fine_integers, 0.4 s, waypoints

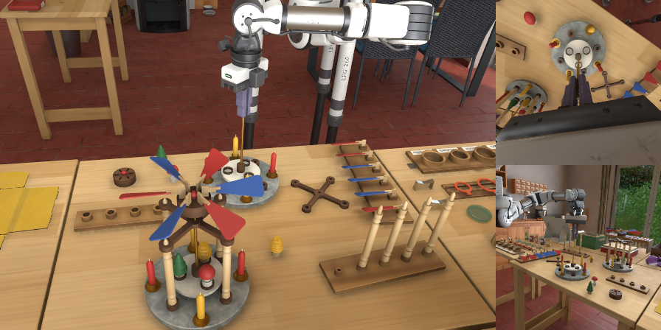R 587 -185 226, 0 0 -100, -77 64 1, 5. Base. Camera 1451 -190 703, -80 2 -59, -1 100 5
58664,-18518,22599,13406,-28397,-78,508,0,0,0

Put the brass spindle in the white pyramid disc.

58665,-18514,21647,13406,-28398,-72,0,2,-2,0
